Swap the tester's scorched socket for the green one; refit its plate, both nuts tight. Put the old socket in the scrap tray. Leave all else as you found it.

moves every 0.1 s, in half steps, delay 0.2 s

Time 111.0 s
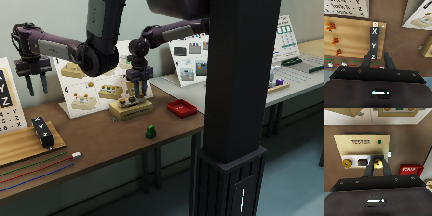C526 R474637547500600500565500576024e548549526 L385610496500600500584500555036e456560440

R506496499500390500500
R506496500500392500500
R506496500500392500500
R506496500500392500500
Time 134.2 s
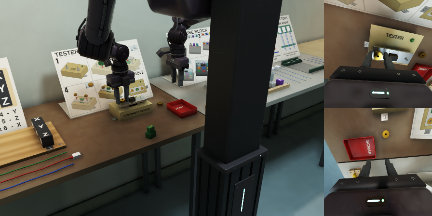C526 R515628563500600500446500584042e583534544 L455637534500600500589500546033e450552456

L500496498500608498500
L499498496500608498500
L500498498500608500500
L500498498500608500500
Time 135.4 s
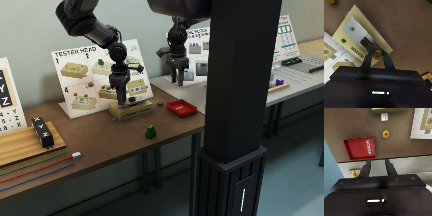C526 R515628563500600500446500584042e583534544 L455638534500600500456500410033e437536469

L500498498500608500500
L500498498500608500500
L499498496500610500500
L501498496500610500500
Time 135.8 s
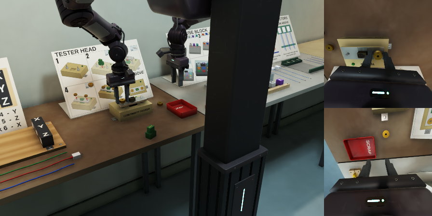C526 R515628563500600500446500584042e583534544 L455638534500600500404500472033e435530473

L501498496500608500500
L500498498500600498500
L500498498500562498500
L499498496502522500500
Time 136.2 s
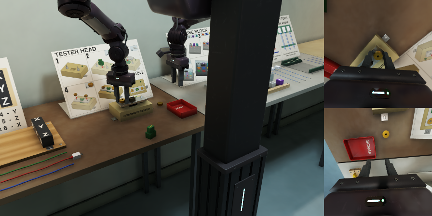C526 R515628563500600500446500584042e583534544 L455638534500600500414500552033e435524477

hold
hold
L501498498500496500482
L501498498500494500500
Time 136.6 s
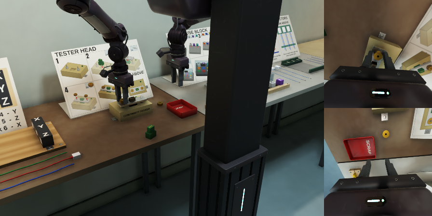C526 R515628563500600500446500584042e583534544 L455638534500600500426500567033e435524477

L501498498500492500500
L499498496500482500500
L499498496500446500500
L499498496500410500500
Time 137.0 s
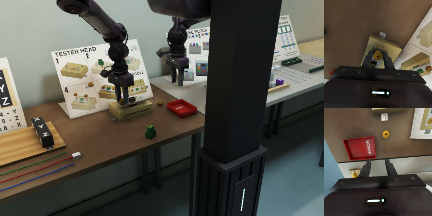C526 R515628563500600500446500584042e583534544 L455637534500600500422500562025e435524477

L499498496500394500500
L499498496500390500500
L499498496500390500500
L499498496500390500500
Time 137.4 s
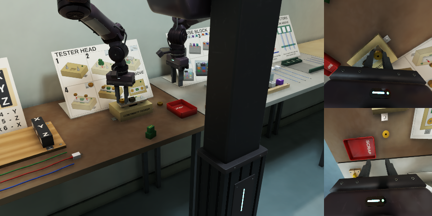C526 R515628563500600500446500584042e583534544 L455637534500600500400500500024e435529473

L499498496500390500500
L499498496500392500500
L501498496500392500500
L501498496500390500500
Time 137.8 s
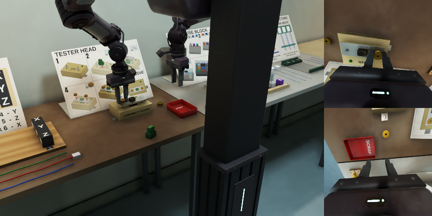C526 R515628563500600500446500584042e583534544 L455637534500600500433500426024e436535469

L501498496500390500500
L501498496500392500500
L501498498500392500500
L501498498500390500500
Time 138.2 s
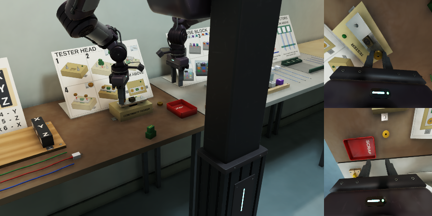C526 R515628563500600500446500584042e583534544 L455637534500600500510500401024e439541465

L501498498500390500500
L500498498502392500500
L500498498502392500500e517518487
L500498498500390500500
